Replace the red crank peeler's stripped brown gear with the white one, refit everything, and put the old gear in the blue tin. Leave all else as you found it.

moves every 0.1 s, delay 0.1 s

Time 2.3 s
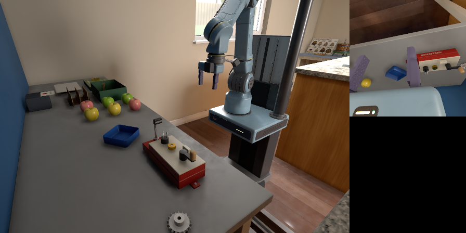C525 R537558432500600501555501417072e578470492

hold
R497500496499504499500
R493500489496510498500
R490501483494514497500
R489501480494515496500
R487502479494516496500
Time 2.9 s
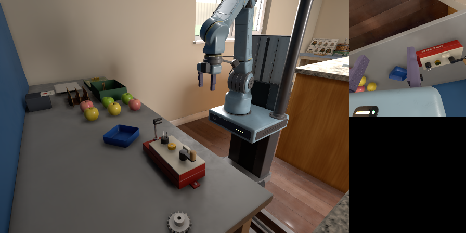C525 R534558427503600495541494409072e575470490

R487503478494516495500
R487503478494517494500
R486503478494517494461
R486503478494516494500
R487504477495515494500
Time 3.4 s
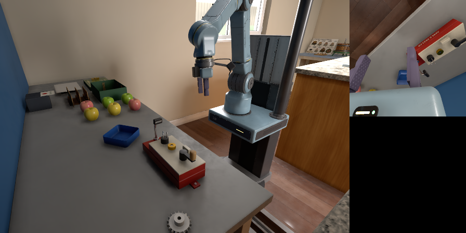C525 R527559415509598482510481402065e568473483

R486505477495516494500
R486505476495516493500
R486505477495516492500
R486506477495516492500
R486506477495515491500
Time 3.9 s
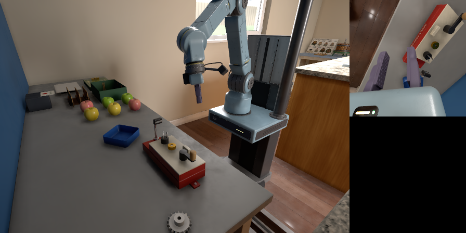C525 R519562402515594470478473406033e559478475

R486506477496515491500
R486506477496515491500
R487506478496515491500
R487507479496514490500
R487507478496514489500
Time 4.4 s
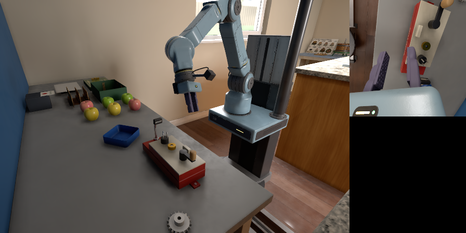C525 R512565391520589459451473417033e551484468

R487506479497514489500
R487506480497514489500
R488507480497514489500
R488508480497514488500
R489507481497513488500
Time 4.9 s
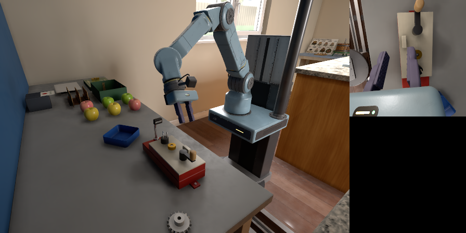C525 R505569379525581447424483437033e543493461

R488507481497513488500
R490506483497512488500
R491506485498510489500
R494504490499507492500
hold
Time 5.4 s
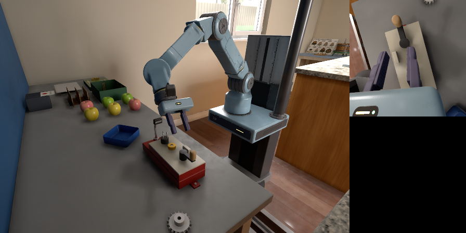C525 R499573370529573438410499456033e536501455

hold
hold
hold
R503509493
R505520487499499500500
R506530486
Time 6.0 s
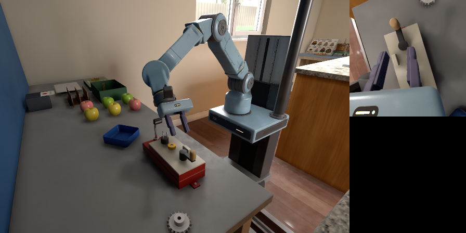C525 R499574368530572437410500457033e535503454

R504533490500499500500
R504529494500499500500
R503520498
R502509502
R502503502
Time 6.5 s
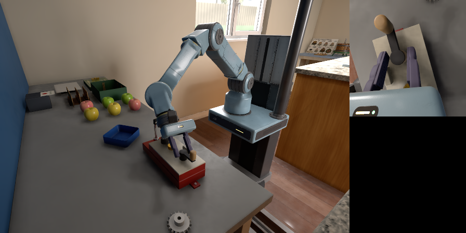C525 R502588363531572437410500456033e531510449

R502500501
hold
R500500500
R499500500500500500480
hold
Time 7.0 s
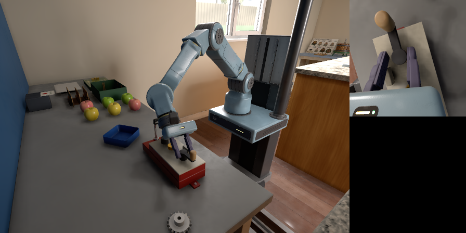C525 R503589364531572437410500456033e532510449

R500500500
hold
hold
hold
hold
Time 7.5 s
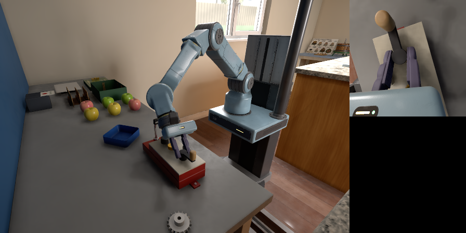C525 R503589364531572437410500456023e531510449

hold
R500494500
R501489500
R505486499501501501500
R512489498503503501500
R526496496507506502500
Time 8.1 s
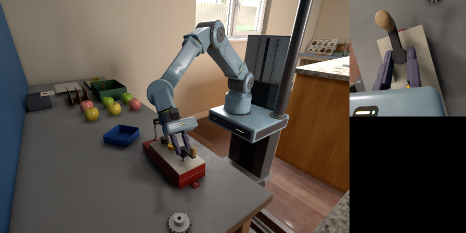C525 R503586364530572438410500456023e533508450

R537502494510509504500
R541507493512512505500
R540510494512513505500
R538512495512513505500
R536513495512512505500
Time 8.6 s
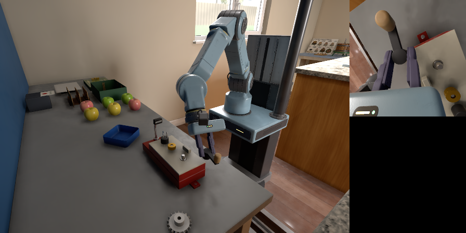C525 R521587361515584448404500473023e553500443

R536516495512512504500
R535522495512512504500
R528526496511511504500
R519527498508509504500
R509522499504505502500
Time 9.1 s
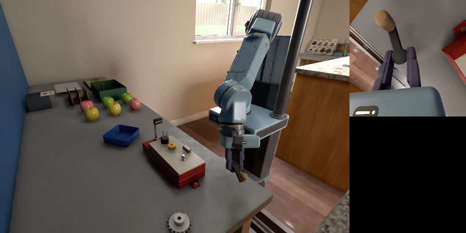C525 R539597358497594466400495494023e578503432

R503514500
R499507500501500500500
hold
hold
hold
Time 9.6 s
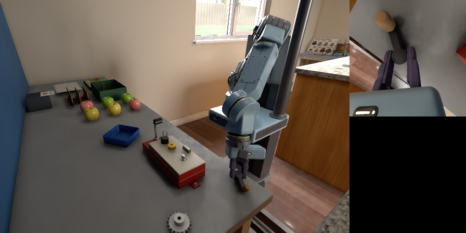C525 R541603358494595470400493498023e582507428

R500502500500500500510
hold
hold
hold
R499495501500502500500
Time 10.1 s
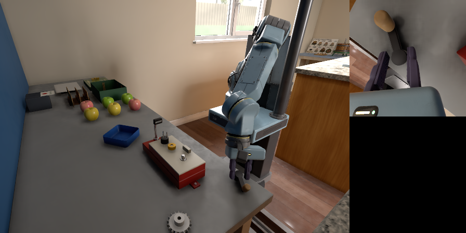C525 R541604358494595470400493498033e582507428

R495485501498504501500
R490475505496508501500
R483469511494512502500
R478469515493515503503
R475473518492516503500
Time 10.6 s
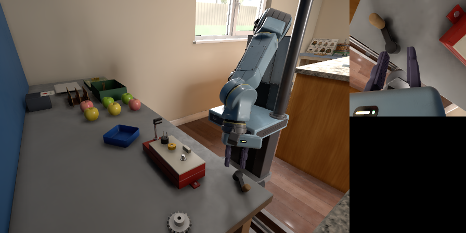C525 R536593362487593465401491513033e584501432

R473480520492516503500
R472485521492516503500
R472487521492516503500
R472489521492516503500
R472490522492516503500
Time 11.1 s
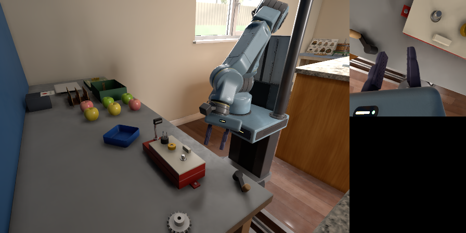C525 R521583373470585457410490544036e584493441

R472491522492516503500
R471493523492516503500
R469494524492517503500
R468494525492516503500
R468495526493516503500
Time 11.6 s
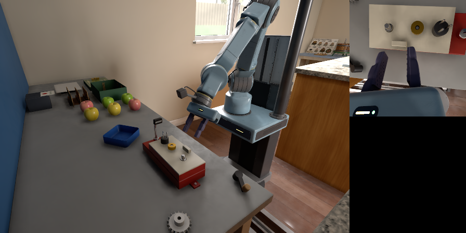C525 R506579385452577457429495570036e579488447

R468496526493515502500
R473497522494512502500
R480498517496507501500
R493500506
hold
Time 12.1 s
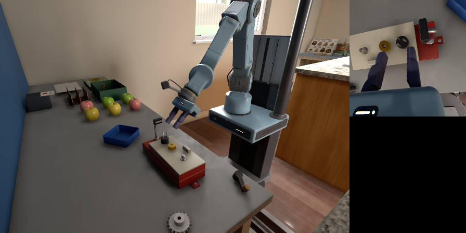C525 R492577396441571460444500583036e565485457

hold
R500500500500501500500
hold
hold
hold
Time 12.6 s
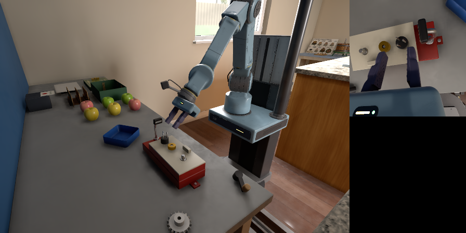C525 R492577396441571461445500584036e565485457

R493506496
R487513491
R485522490
R489525492
R493522495
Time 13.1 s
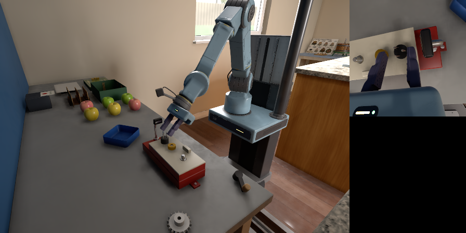C525 R487584393441571461445500584036e559489454

R498515496
R501507497
R501503498
R501500499
R501499500500500501481
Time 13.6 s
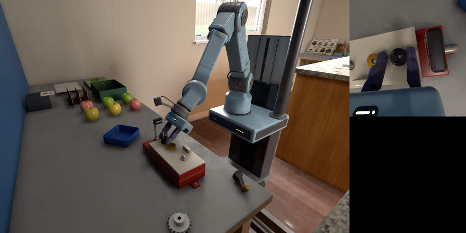C525 R486590391441571461445500584036e553493452

hold
hold
hold
R500500500
hold
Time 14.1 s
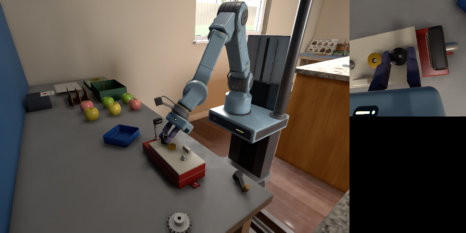C525 R486590391441570461445500583027e553493452

hold
hold
R500495500e507498498
R500488500
R501477500500499500500
R501467501
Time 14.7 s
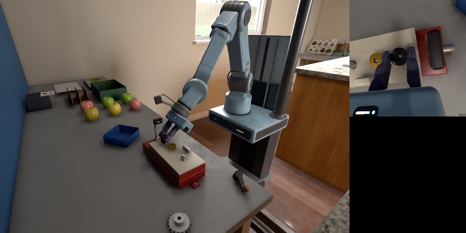C525 R486587391441570461445499583027e556492451

R502466504
R503465506
R505467516
R508477530
R508489540
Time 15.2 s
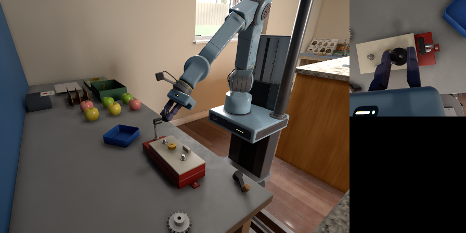C525 R488569396441570460444500583027e572486452

R509498541
R509504537e486485541
R508508533e488490532
R508512527e487494524
R506515525e486497520
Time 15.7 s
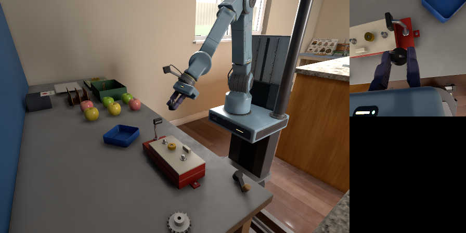C525 R493569416441570460444500583027e567476474

R506520522e483501514
R505534518e473508504
R503546512e459516496
R502550506e448523494
R500549504500501500500e445529495
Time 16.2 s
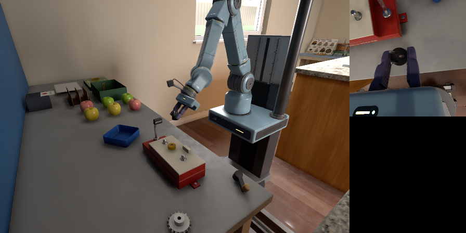C525 R496584425441570460444500583027e554479479

R500541502e452529498
R500532501e461526500
R500521501e473519501
R500513500e483512500
R501506500
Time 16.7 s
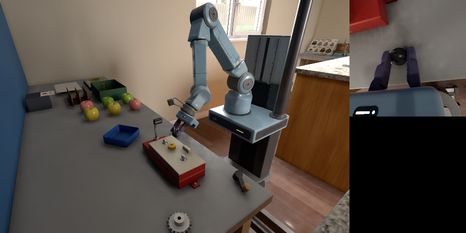C525 R496604426441570461445500583027e530493478

hold
hold
R500503500501500499510
R500503500501500499508
hold
hold
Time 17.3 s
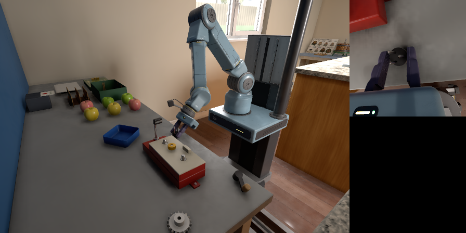C525 R496605426441571461445500583035e528494478

R500495500500501500500
R499485501500503500500e509490508
R499474497500506500500e519483508
R500466488500510499500e534478497
R504464478501513499497e542479486
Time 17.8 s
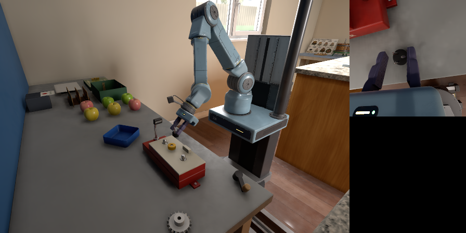C525 R496599426439571464449500586035e533490480

R506468471500515499500
R506477468500515499500
R505484464500515498500
R507489459500516498500
R508494457501517498500
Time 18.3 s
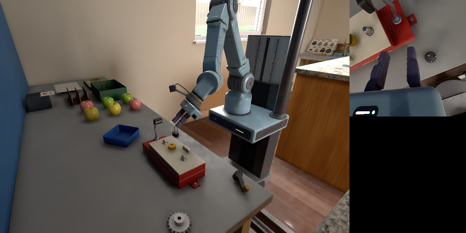C525 R498584410433572481473501596032e549485469

R509498452501517498500
R509502454500516498500
R508506462500512499500e498525467
R506506474500508500500
R502503488
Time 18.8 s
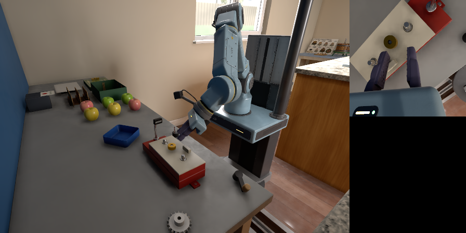C525 R502584387433574501501500600032e550496450

hold
R499500501
hold
hold
R492500500
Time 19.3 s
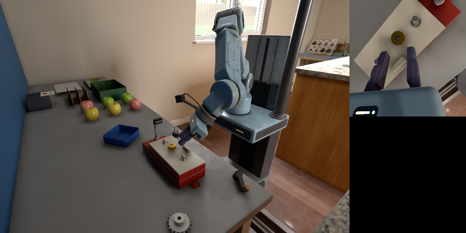C525 R502584384433574503504500600032e550498447

R484502500
R481508500
R483513500
R489513499
R496511498
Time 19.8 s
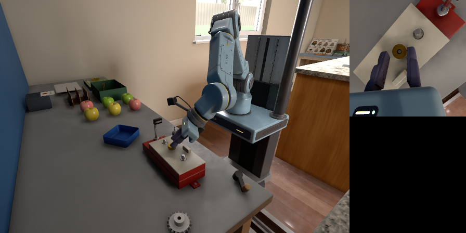C525 R495588384433574503504500600032e546501446

R500506497
hold
R500500499
R500500499500500499483
hold
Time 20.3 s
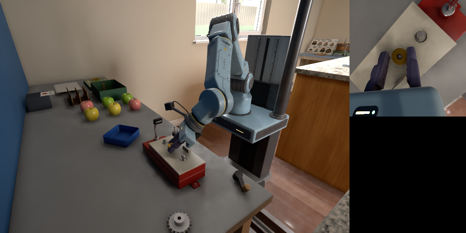C525 R494591383433574503504500600032e545504445

hold
hold
hold
hold
hold
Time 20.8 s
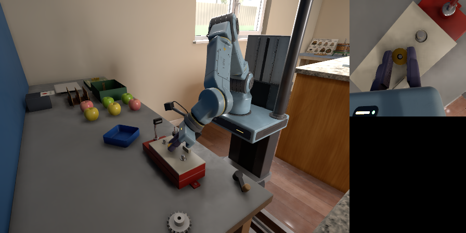C525 R494591383433575503504500600025e545504445

hold
R500500499500494501500
R499500499500488501500
R499500499500486500500
R499500499500486500500
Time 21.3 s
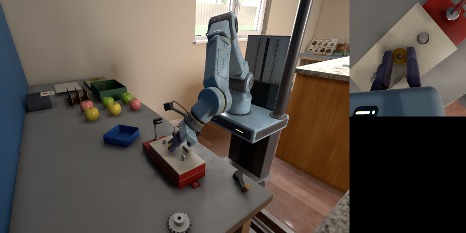C525 R494591383433574495493500600025e544502446

R499500498500485500500
R499500498500486500500e490495513
R499500498500486500500
R499500498500487500500
R499500499500493500500
